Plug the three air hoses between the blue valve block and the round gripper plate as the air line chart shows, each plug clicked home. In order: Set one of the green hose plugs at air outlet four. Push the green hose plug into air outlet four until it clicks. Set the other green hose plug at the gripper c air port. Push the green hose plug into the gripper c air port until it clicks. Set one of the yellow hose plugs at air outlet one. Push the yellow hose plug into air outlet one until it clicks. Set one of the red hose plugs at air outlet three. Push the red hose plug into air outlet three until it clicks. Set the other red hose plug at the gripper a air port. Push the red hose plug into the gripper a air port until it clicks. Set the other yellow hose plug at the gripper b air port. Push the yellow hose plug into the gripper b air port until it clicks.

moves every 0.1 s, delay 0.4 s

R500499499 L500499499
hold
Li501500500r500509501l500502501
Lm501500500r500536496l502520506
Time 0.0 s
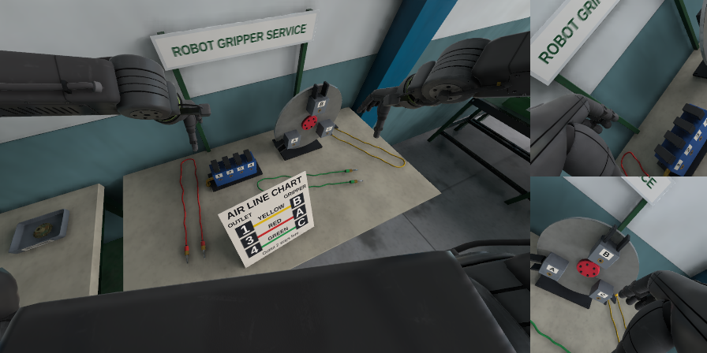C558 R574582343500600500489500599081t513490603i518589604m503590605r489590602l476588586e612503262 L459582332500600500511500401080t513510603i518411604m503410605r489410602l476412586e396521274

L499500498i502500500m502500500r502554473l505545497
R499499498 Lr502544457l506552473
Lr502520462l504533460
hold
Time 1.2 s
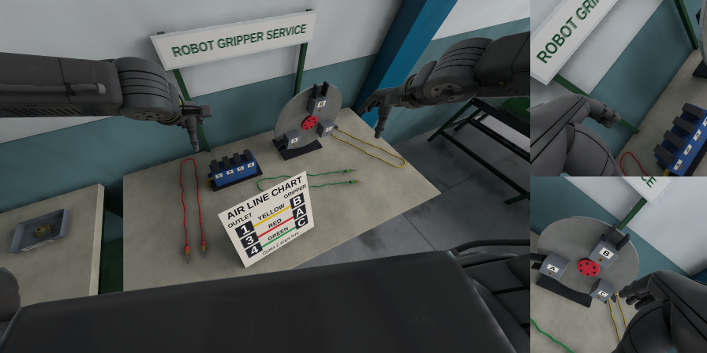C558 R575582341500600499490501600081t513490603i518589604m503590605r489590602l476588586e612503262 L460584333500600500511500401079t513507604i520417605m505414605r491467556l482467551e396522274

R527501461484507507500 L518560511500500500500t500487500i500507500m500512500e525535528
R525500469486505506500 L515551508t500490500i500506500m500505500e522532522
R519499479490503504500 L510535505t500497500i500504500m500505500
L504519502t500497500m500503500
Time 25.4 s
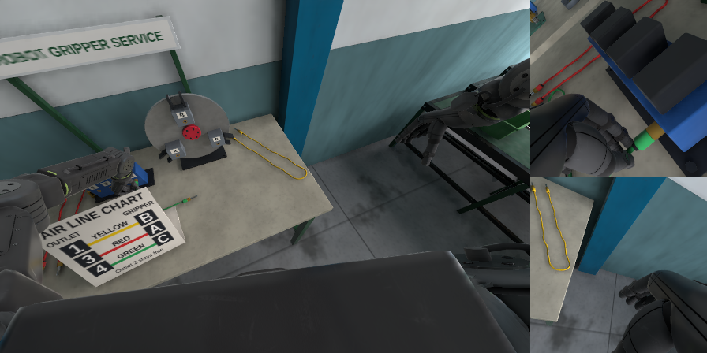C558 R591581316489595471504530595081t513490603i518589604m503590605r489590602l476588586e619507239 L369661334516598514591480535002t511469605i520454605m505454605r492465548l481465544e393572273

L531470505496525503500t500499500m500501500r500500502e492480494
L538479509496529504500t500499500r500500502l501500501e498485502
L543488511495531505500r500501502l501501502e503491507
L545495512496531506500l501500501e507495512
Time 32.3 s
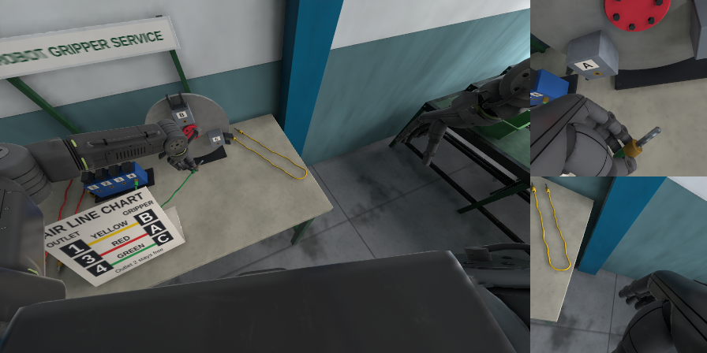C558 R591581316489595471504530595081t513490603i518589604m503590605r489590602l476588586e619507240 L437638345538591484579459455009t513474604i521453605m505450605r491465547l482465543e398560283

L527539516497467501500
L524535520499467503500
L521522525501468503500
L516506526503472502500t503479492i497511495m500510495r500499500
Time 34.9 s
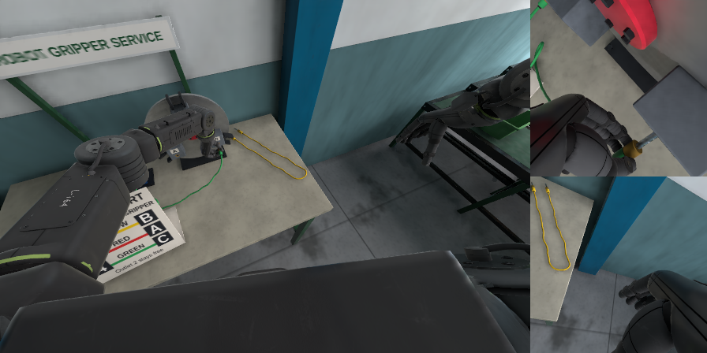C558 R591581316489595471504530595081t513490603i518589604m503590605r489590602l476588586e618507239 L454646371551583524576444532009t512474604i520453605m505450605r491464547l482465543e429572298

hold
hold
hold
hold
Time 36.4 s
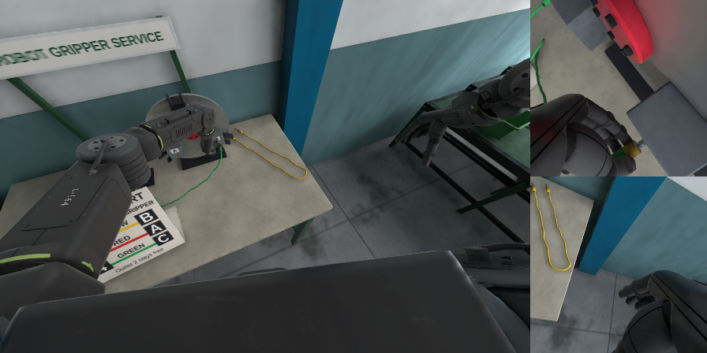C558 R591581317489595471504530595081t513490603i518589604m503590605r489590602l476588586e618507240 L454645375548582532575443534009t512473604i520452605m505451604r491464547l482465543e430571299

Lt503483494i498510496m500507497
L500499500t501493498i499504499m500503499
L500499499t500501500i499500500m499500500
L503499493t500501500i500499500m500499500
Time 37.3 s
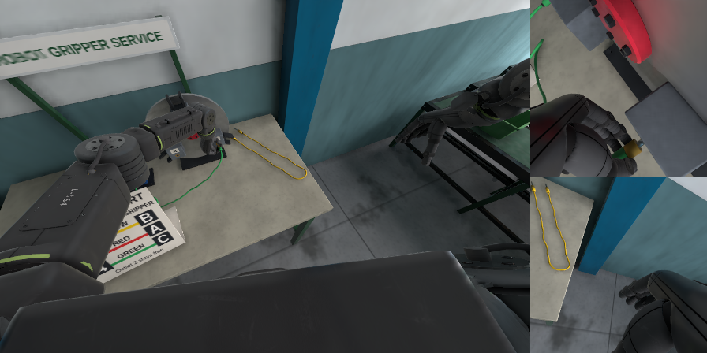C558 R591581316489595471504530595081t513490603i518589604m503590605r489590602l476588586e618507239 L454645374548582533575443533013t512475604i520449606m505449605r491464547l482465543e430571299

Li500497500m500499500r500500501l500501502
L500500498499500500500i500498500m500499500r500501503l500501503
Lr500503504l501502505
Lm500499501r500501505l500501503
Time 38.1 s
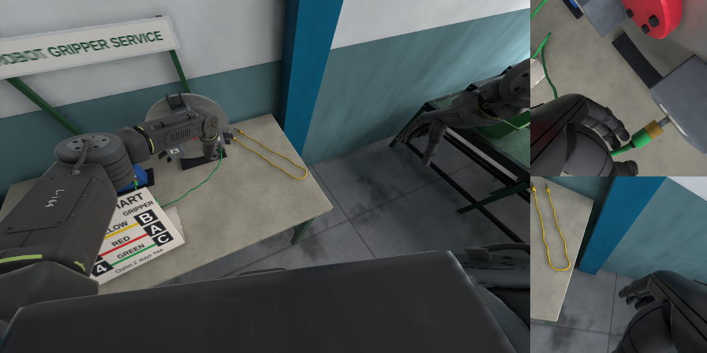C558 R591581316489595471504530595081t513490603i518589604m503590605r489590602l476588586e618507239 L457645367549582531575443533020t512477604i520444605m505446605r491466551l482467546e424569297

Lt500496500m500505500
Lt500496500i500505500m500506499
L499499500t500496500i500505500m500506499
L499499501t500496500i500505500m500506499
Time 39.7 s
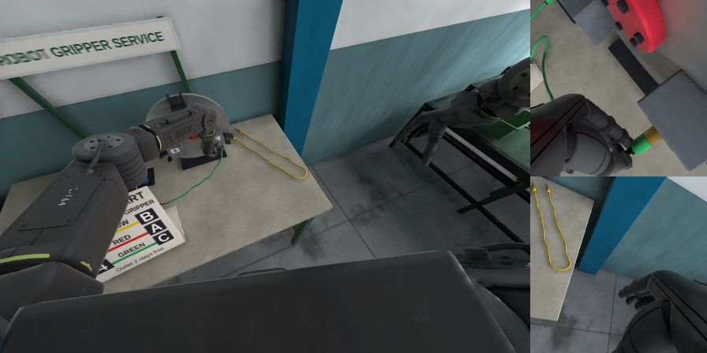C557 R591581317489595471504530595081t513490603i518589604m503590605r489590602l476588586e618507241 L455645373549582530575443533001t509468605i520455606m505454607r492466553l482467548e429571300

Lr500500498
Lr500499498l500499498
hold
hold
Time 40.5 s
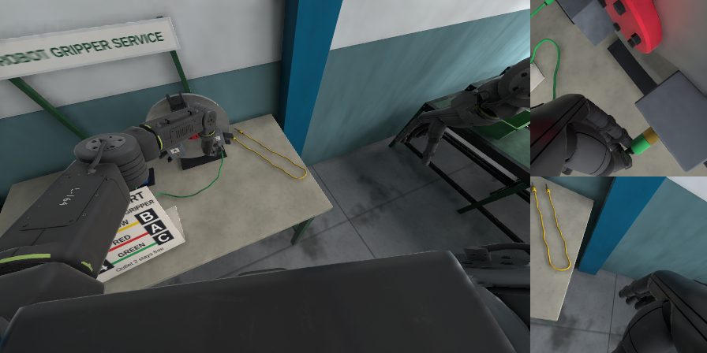C557 R591581317488595471504530595081t513490603i518589604m503590605r489590602l476588586e618507242 L455645373549582530575443533001t509468605i520454606m505454607r492466548l482466544e429571301

L503499495
hold
hold
Lm498519489
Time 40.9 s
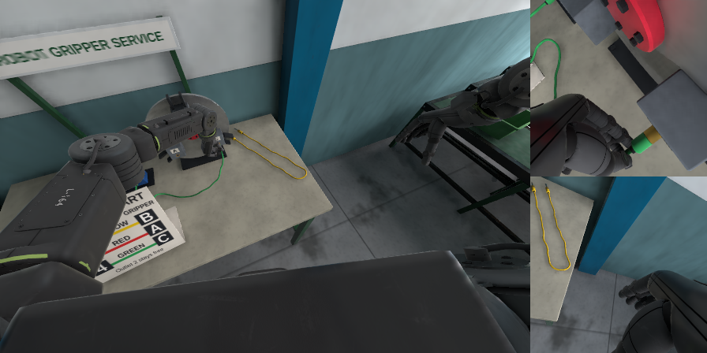C558 R591581317489595471504530595081t513490603i518589604m503590605r489590602l476588586e619507240 L455645371549582531575443533001t510468605i521455606m505454607r492465547l482465543e428570299

hold
hold
hold
Ri501500500r500493501l500499501
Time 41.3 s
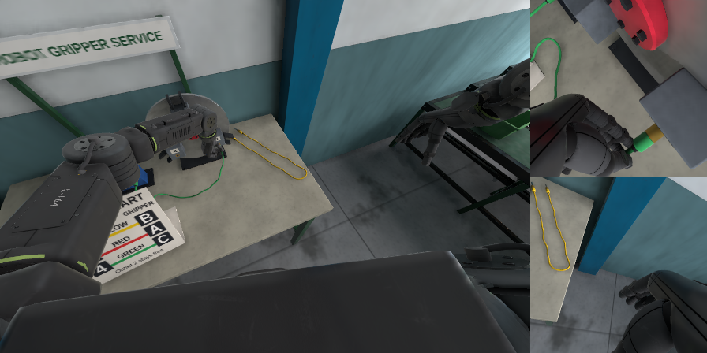C558 R591581316489595471504530595081t513490603i518589604m503590605r489590602l476588586e619507239 L456644370548582531575443533001t510468605i521455606m505454607r492464547l482465543e426570298

Rm501500500r500468497l501483506
Ri502500500m502500500r501447476l505456499
Rr502455458l506447476
Rr501476461l504465460
Rr501495479
Rr500500491l500500485
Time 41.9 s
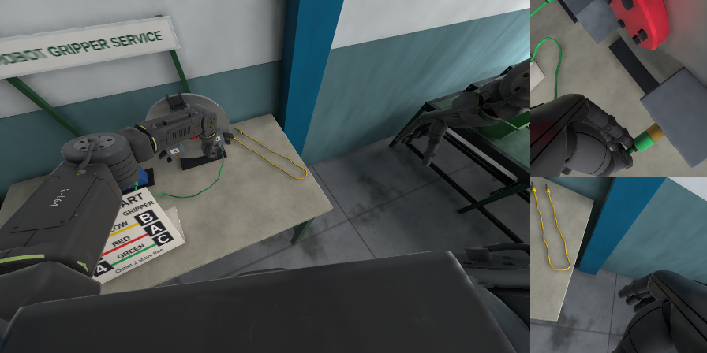C558 R591581316489595471504530595081t513490603i518589604m504590605r489579603l477584588e619507239 L456644370549582531575443533001t510468605i521454606m506454607r492464547l482465543e426570298

Rr500500496l501500498
R500511501505497502500t500505501i500492501m500494500r500501497l500500498 Lt506471486i495516493m498516491r499500501
R501532506514493505500t500511501i500486501m500489500 L501498498t504487494i498505497m499505495l500500502
R499552511522489508500t500511501i500486501m500488500 Lt503505499i499492499m499492498r500501505l501502506
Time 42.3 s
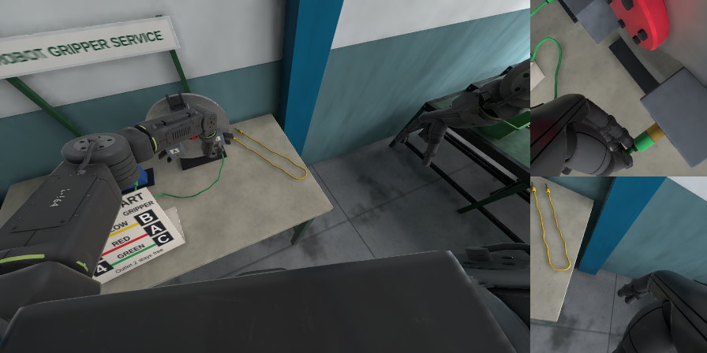C558 R591581316489595471504530595081t513489603i520589604m505590605r491533560l482532555e619506239 L456644370549582531575443533001t510468605i521454606m506454607r492464547l482465543e426570298

R495562514525486510500t500513500i500489500m500488500 Lt503512499i499487499m500488498r500502507l500501504
R487565515523486511500t500512500i500489500m500488500 L500497497t503514500i499486499m499487499
R480564516520486510500t500512500i500489500m500488500 L496495496i499491500m500492500r500501504l500500501
R473562517515487508500t500512500i500489500m500488500 L492489494t500504500i499497500m500498500l500500501
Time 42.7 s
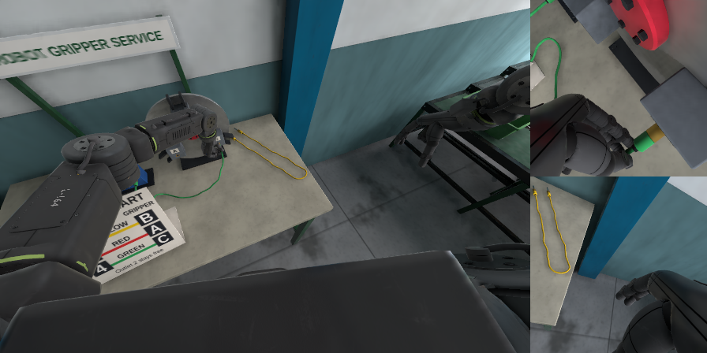C558 R592584317488596475501525597075t513494604i520581606m505584605r491534556l482533551e620509239 L456644370549582531575443533002t510468605i522455606m505453607r491464547l482465543e426570298

R467560519512488505500t500510500i500495500m500495500 L488481489t499500500
R463557522509489502500t500503500i500496500m500495500 L488470482502505501500i500501500l500500501e469477493
R460554524506491499500t500503500m500496500 L491459475504514505500e465462491
R459552526503492496500t500503499i500496499m500497499r500500499l501500499 L495454469507523508500l501500501e464457488
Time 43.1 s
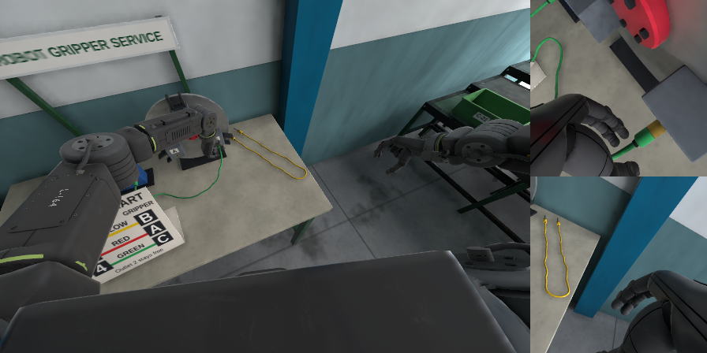C558 R588606324478598498484498599045t513509605i520566606m505569605r491534556l482533551e627524244 L455644370549582531575443533027t513480604i520440605m505440605r491467554l482467547e425570298

R458550528502493493500t501515497i499492498m500493498r500500498l501500498 L498454466508529510500
R457549530500494491500t500502500i500499500m500499500r500499500l501500500 L499458464510532509500
R456547532499494489500t500498501i500503501m500501501r500500501 L498461464511533508500l500500501
R455547533499495488500r500500501l500500501 L495462462512534507500
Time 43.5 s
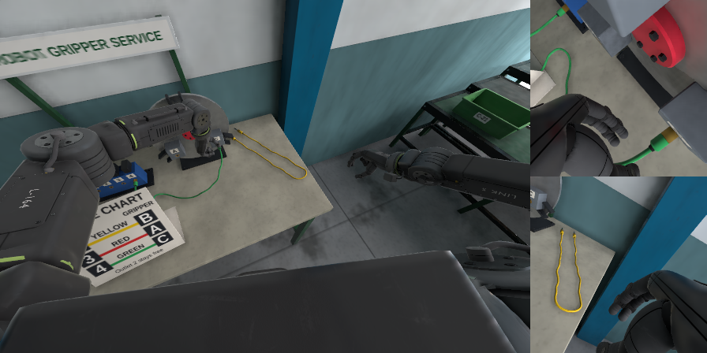C558 R577625331474596505471487595030t513517605i520559606m505561605r491534556l482533551e631549252 L453635365549582530578444527027t512481604i520441605m505441605r492467555l481467549e415562295

R455547534498496486500 L492463460513534505500
R459543531499497486500 L487463456513534503500
R466536527499498488500t500499500 L482463452513534501500
R476525519499499491500 L475464449512533499500
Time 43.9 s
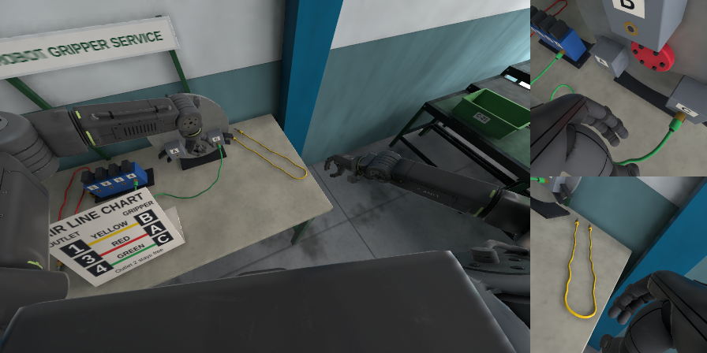C558 R564642341481598504463490592022t513523604i520557605m505558605r491534555l482533550e623575263 L452621354549584523587452493027t512481604i520441605m505441605r492467555l482467549e403550288

R487513510 L470466447511531498500
L464469446508528498500
R499501500501500499500 L460473447506525498500
L455477449504521498500
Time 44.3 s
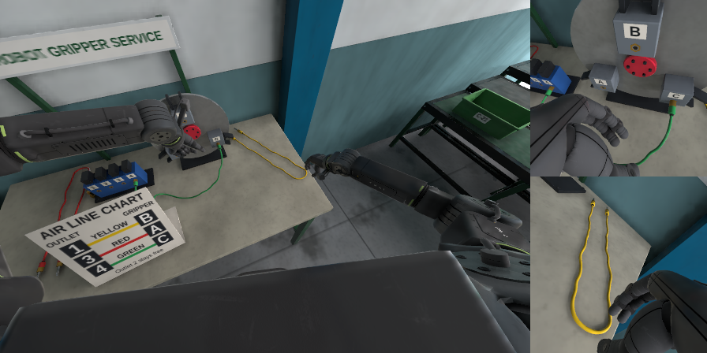C558 R551657352495600501458498591026t513520605i520559606m505559605r491534556l482533550e609592275 L449609340552584517579460453027t512480604i520441605m505441605r492467555l482467550e389545273

L452481452502518499500
L448485455501514500500
L446488457500512502500
L443490459501510504500e510518439
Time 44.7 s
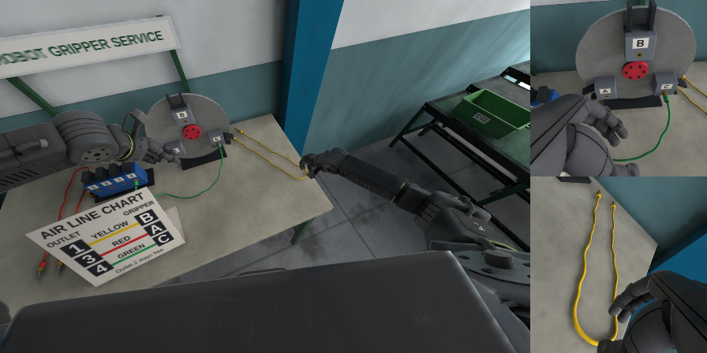C558 R548661355500600500457500590027t513520605i520559606m505559605r491534556l482533550e604595279 L438598323558581508558466426027t512480604i520441605m505441605r492467555l482467550e376547245

L441492461502510506500e513520447
L446494467505511508500e513516455
L456496475508512509500e512513465
L471498484508510508500e509509477
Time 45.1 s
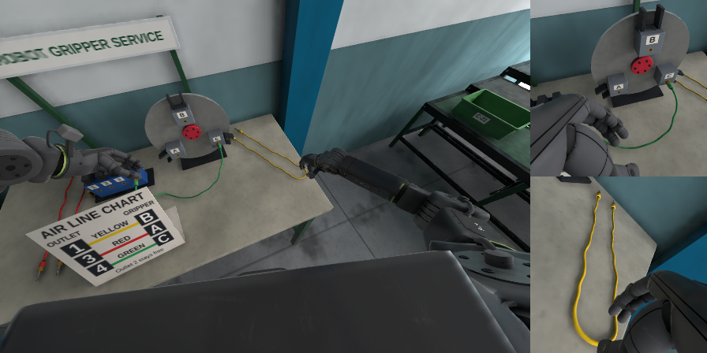C558 R548661355500600500457500590027t513520605i520559606m505559605r491534556l482533550e604595279 L421593308558581499544467417027t512480604i520441605m505441605r492467555l482467550e374552219

L484498492
hold
L499499498501501501500
hold
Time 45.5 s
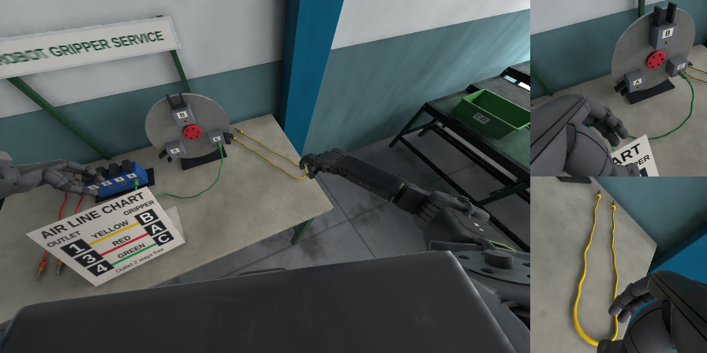C558 R548661356500600500457500590027t513520605i520559606m505559605r491534556l482533550e604595279 L402590297552586497536475410027t512480604i520441605m505441605r492467555l482467550e379557203

hold
hold
hold
R502500500
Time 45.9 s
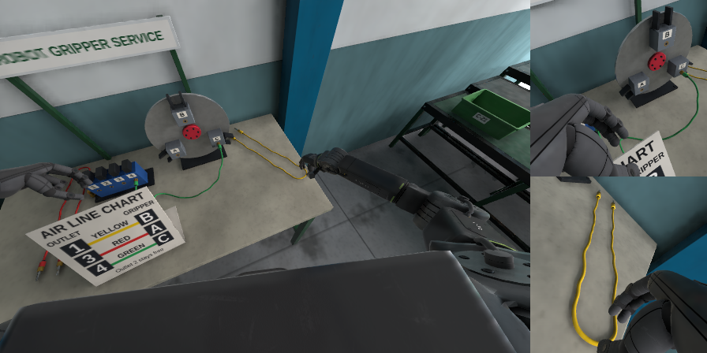C558 R548661356500600500457500590027t513520605i520559606m505559605r491534556l482533550e604595279 L398590295548588499532481407027t512480604i520441605m505441605r492467555l482467550e380559199

L502499499
R502500500
hold
hold
hold
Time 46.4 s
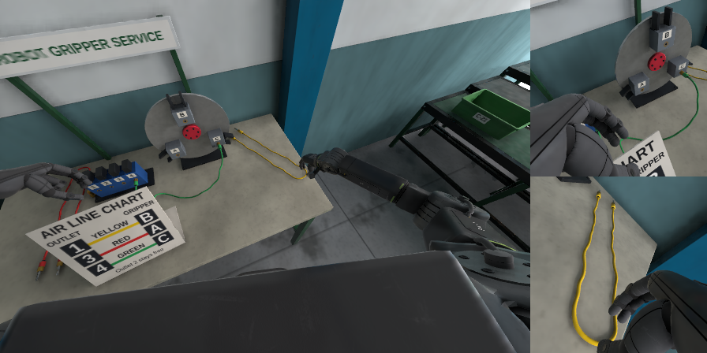C558 R548661356500600500457500590027t513520605i520559606m505559605r491534556l482533550e604595279 L398590295548588499532481407027t512480604i520441605m505441605r492467555l482467550e380559199

R499516498500499500500t500505500i500495500m500495500
R497530497500497500500t501512497i500493498m500495498r500500499l500500499
R497535497t500502500i500497500m500498500r500500499l500500499
R498527498t500506498i500496499m500497499e489506504
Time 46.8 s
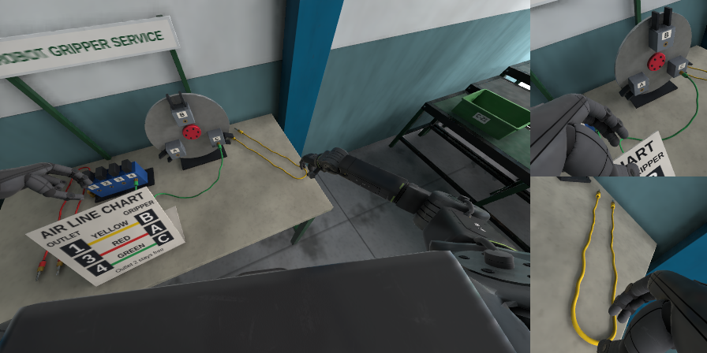C558 R549661356500600500457500590027t513520605i520559606m505559605r491534556l482533550e604595279 L398590295548588499532481407027t512480604i520441605m505441605r492467555l482467550e380559199

R500518498t501517494i499490497m500491497r500500498l500501498e494501505
R500510499500500500500t500502500i500498500m500498500r500500501l501500500e497498505
Rt499493502i501504501m500502501r500500501
Rt499488504i501507502l500500501
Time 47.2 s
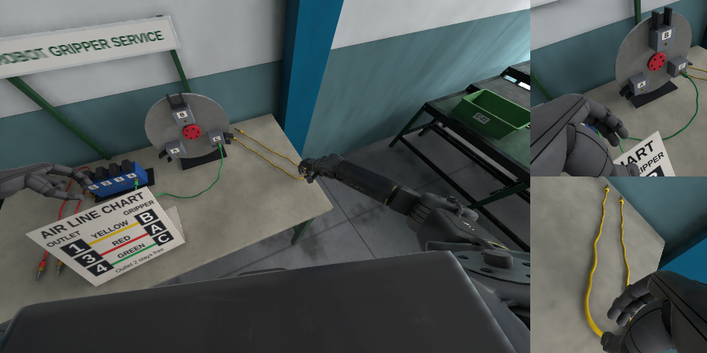C558 R548669355500600500455500589016t513526604i520554605m505555605r492534555l482533550e601598279 L398590295548588499532481407027t512480604i520441605m505441605r492467555l482467550e380559199

R501500499t499492502l500500501
hold
Ri500502500
hold
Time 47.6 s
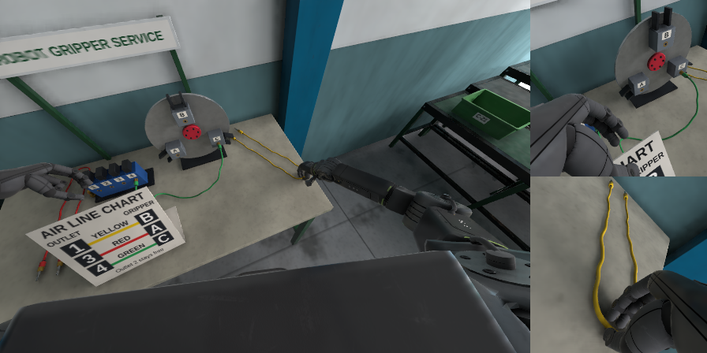C558 R547673355500600500455500589011t513529603i520551605m505553604r492534555l482533549e600598281 L398590295548588499532481407027t512480604i520441605m505441605r492467555l482467550e380559199

Rt500504500i500496500m500496500
Ri500496500
Ri500496500m500496500
Rt500505500i500495500m500496500
Rm500496500
Rt500505500i500495500m500496500
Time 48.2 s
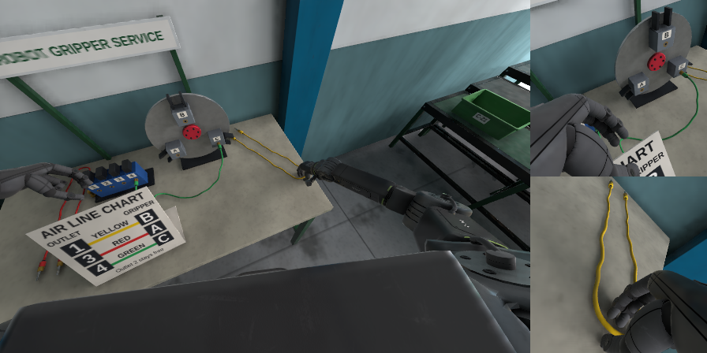C558 R548673355500600500455500589014t512526604i520553605m505552605r492534555l482533550e600598281 L398590295548588499532481407027t512480604i520441605m505441605r492467555l482467550e380559199

Rt500505500i500495500m500495500
Rt500506500i500495500m500495500
Rt500507499i500494499m500495500
Rt500508499i499493498m500494499
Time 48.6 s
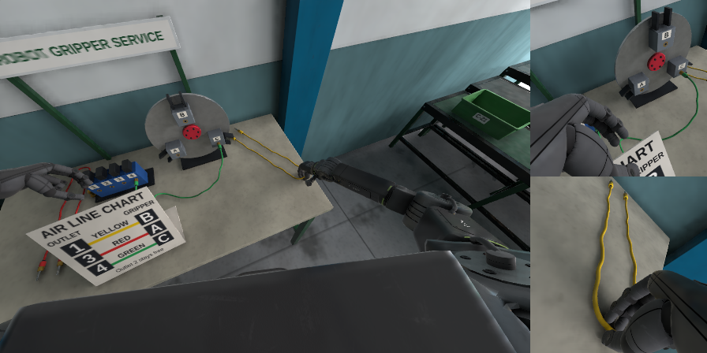C558 R548673355500600500455500589005t512530605i520548605m505548605r492534555l482533550e600598281 L398590295548588499532481407027t512480604i520441605m505441605r492467555l482467550e380559199

Rt500504498i499498499m500493499
Rt500510497i498496499m499496498
Rt500515495i498493498m499494496r500500498l500500498
Rt501520494i497491497m499493496l501500498
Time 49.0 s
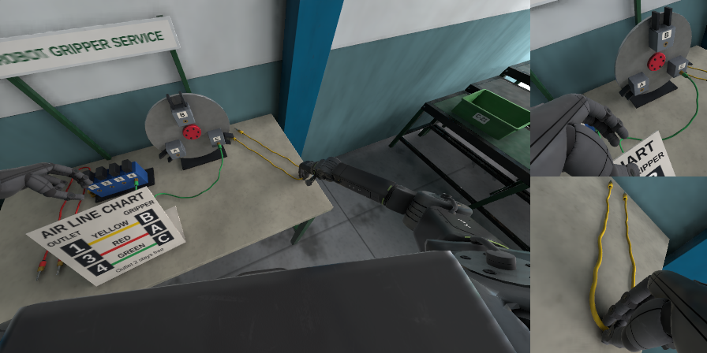C558 R548673355500600500455500589001t513531606i521544606m506545606r492534555l482533550e600598281 L398590295548588499532481407027t512480604i520441605m505441605r492467555l482467550e380559199

R502502497m499492496r500500497
R505501491499500500500l501500498
R508500483498500500500t501519494r500500498
R512500474497500500500r500500498l500500498
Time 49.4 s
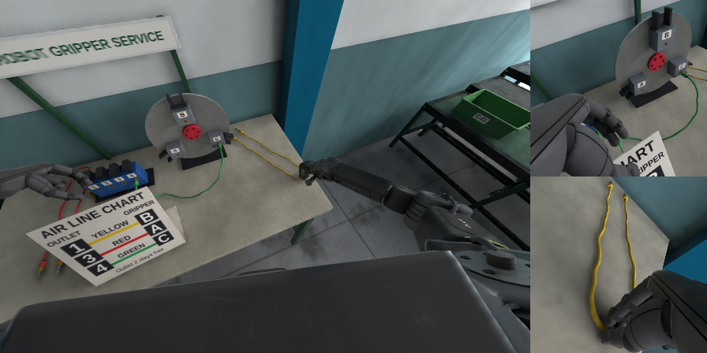C558 R548673355500600500455500589000t513531606i521542606m506544606r492534554l482533549e600598281 L398590295548588499532481407027t512480604i520441605m505441605r492467555l482467550e380559199

R515500468496500500500r500500498l500500498
R518499463496500501500r500500498
R519499459495500501500r500500498l500501498 L501499499
R520499456494500501500r500500498
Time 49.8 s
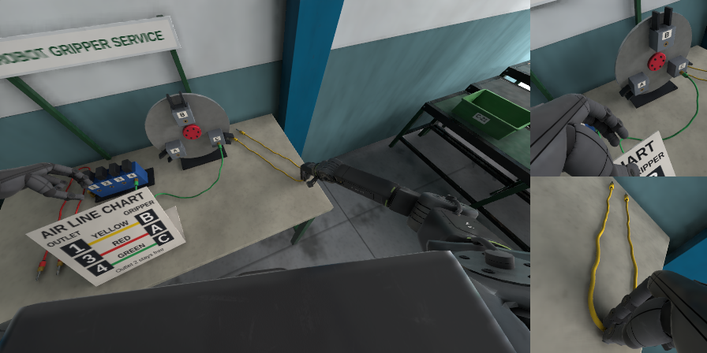C558 R549672352500600499455501589000t512532606i520543606m505544607r492534552l483533547e602597280 L398590295548588499532481407027t512480604i520441605m505441605r492467555l482467550e380559199

R520499454494499500500r500501498
R521499453494499500500l500501499
R521499452494499500500
R521500453494500501500r500501499l500501499
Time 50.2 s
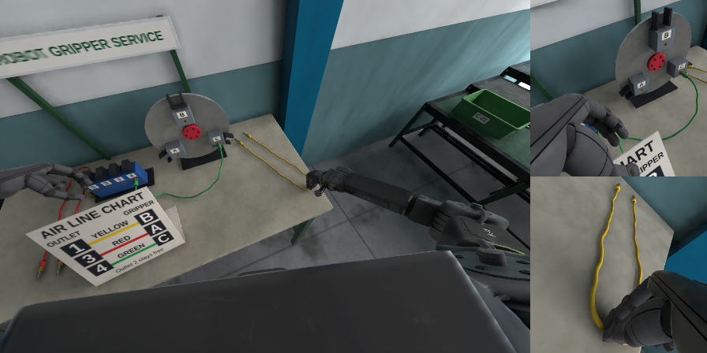C558 R554672340499600494455505589000t512532606i519542605m505544607r492533550l482533545e609594273 L398590295548588499532481407027t512480604i520441605m505441605r492467555l482467550e380559199

R520500455494500501500t502516494m500491495
R518500459495500501500
R517499462495499500500r499501499
R515499467496499500500
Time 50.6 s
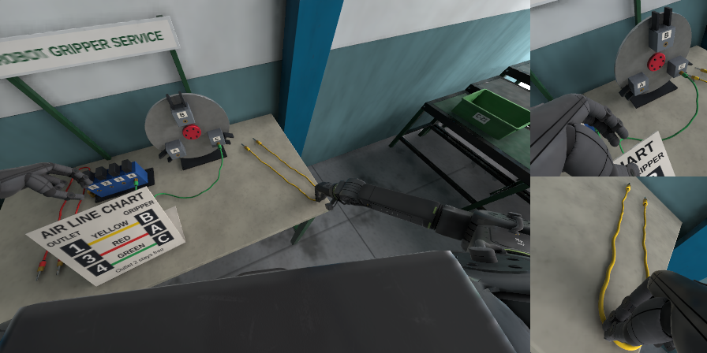C558 R561672325500599488454510588000t512535605i518538604m505544607r492534548l482535543e617588265 L398590295548588499532481407027t512480604i520441605m505441605r492467555l482467550e380559199

R512499472496500500500
R508500481
hold
hold
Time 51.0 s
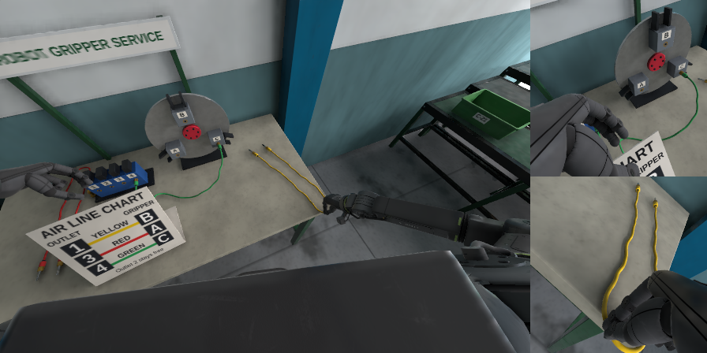C558 R567672311499598483454515588000t512535605i519539605m506544607r491535547l482535543e623581259 L398590295548588499532481407027t512480604i520441605m505441605r492467555l482467550e380559200

hold
hold
hold
Rt501508497i500501500m499497497r500500501l500500501
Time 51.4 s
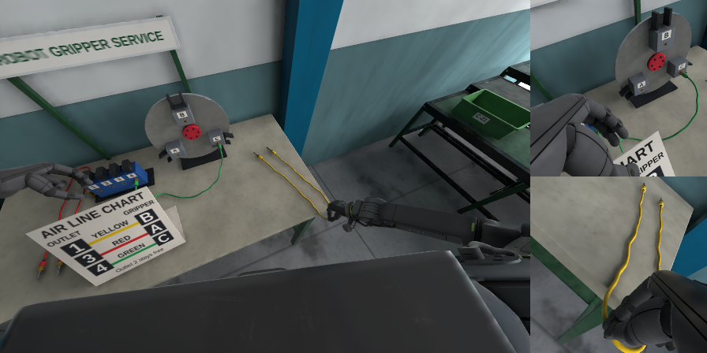C558 R569672305499598480454517587000t512535605i519539605m506544607r491536547l482535543e625578257 L398590295548588499532481407027t512480604i520441605m505441605r492467555l482467550e380559200

Rt500495499i502512502m499507498r500499505l500499503
Rt500485500i501516501m499514499r501497506l501497505
Rt501483499i501517500m499514499r500499506l501498505
Rt501488500i500512499m500509500
Rr500501503l500500502
Rt500499500r500500502
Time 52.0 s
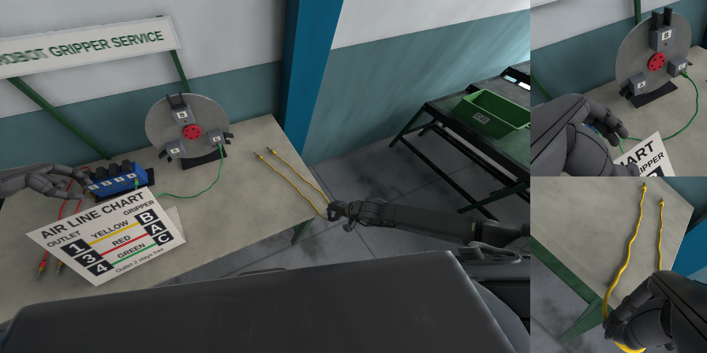C558 R569672305499598480454518587000t512534605i519543606m506547605r491535550l481534545e625577257 L398590295548588499532481407027t512480604i520441605m505441605r492467555l482467550e380559200

Ri500501500l500500501
hold
R500498500
R500495500
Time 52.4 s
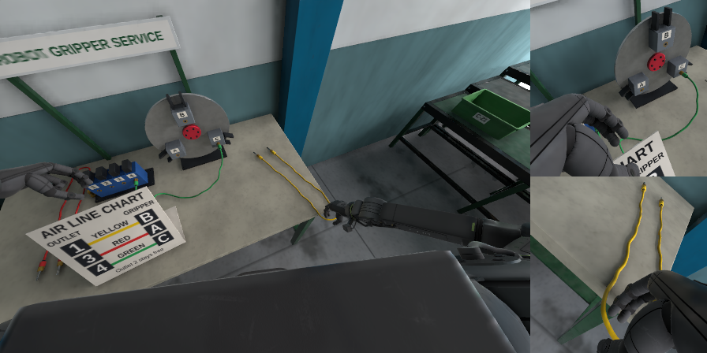C558 R569672305499598480454518587027t513519605i520558606m505559605r492534555l482532549e625577257 L398590295548588499532481407027t512480604i520441605m505441605r492467555l482467550e380559200

R501490501
R502481501
R504473503500501500500
R515470509500507500500
R528473517500515499500
R540484525500523498500
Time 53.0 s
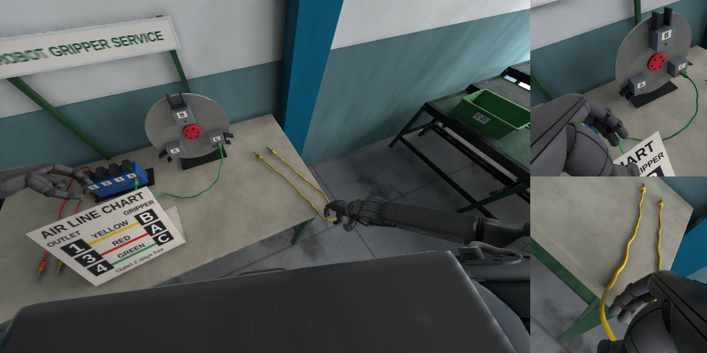C558 R570671305499598480454518587027t513520604i520559606m505559605r491534556l482533550e625577257 L398590295548588499532481407027t512480604i520441605m505441605r492467555l482467550e380559200

R548496530500529498500
R551505532500531498500
R553509532501532498500
R553508532501532497500
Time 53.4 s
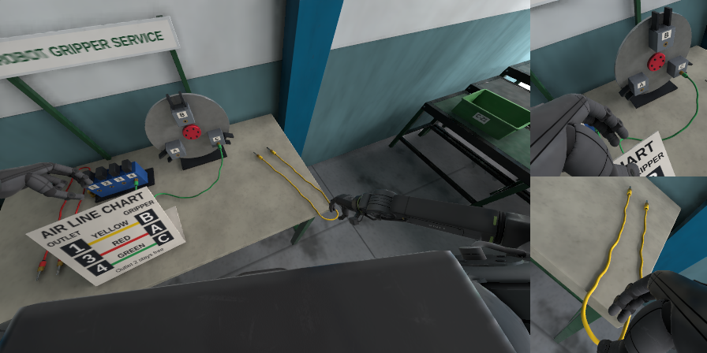C558 R574662308498598480460518590027t513520604i520559606m505559605r491534556l482533550e628569256 L398590295548588499532481407027t512480604i520441605m505441605r492467555l482467550e380559200

R554507531502532497500
R554504530503532497500
R554501529504532496500
R555497528504532496500
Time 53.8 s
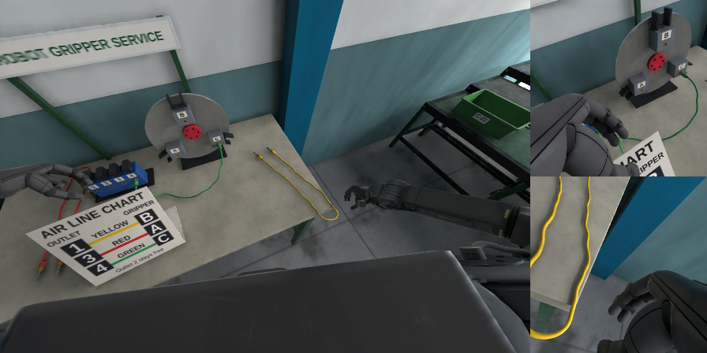C558 R590662319493598481493519598027t513520604i520559606m505559605r491534556l482533550e628568256 L398590295548588499532481407027t512480604i520441605m505441605r492467555l482467550e380559200

R554494526504531495500
R547492522504527495500
R538492516504522496500
R524494510503514497500
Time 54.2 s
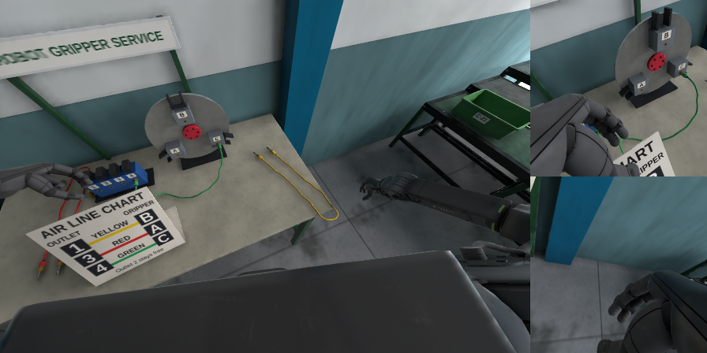C558 R607663329490599486529516594027t513520604i520559606m505559605r491534556l482533550e627571257 L398590295548588499532481407027t512480604i520441605m505441605r492467555l482467550e380559199

hold
hold
hold
hold
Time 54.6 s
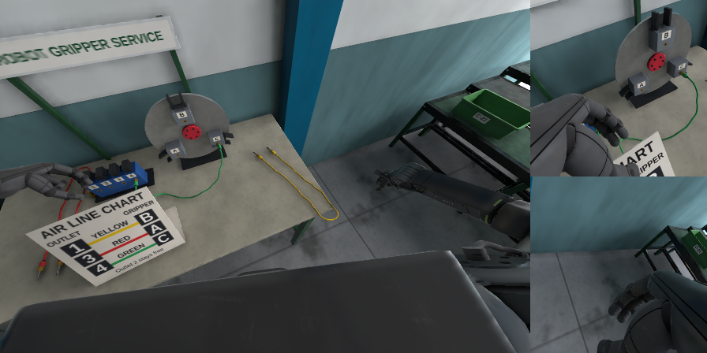C558 R624661337491599493558511580027t513520604i520559606m505559605r491534556l482533550e626573259 L398590295548588499532481407027t512480604i520441605m505441605r492467555l482467550e380559199

hold
hold
hold
R499500499
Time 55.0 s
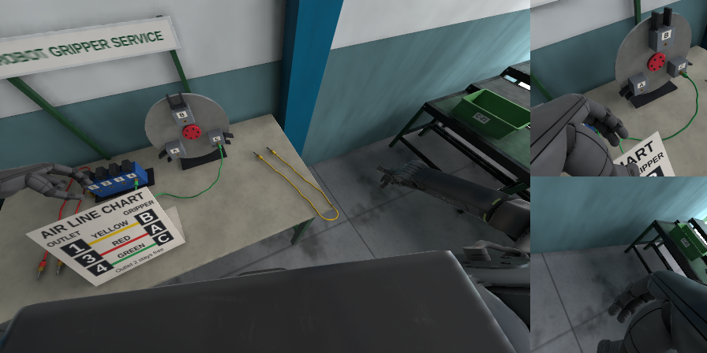C558 R627661339492600495563509577027t513520604i520559606m505559605r491534556l482533550e625574260 L398590295548588499532481407027t512480604i520441605m505441605r492467555l482467550e380559199

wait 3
R500499499 B501501501
B502508503
B504517507
L496501499500500499500 B507526511
B510535514
B512543517
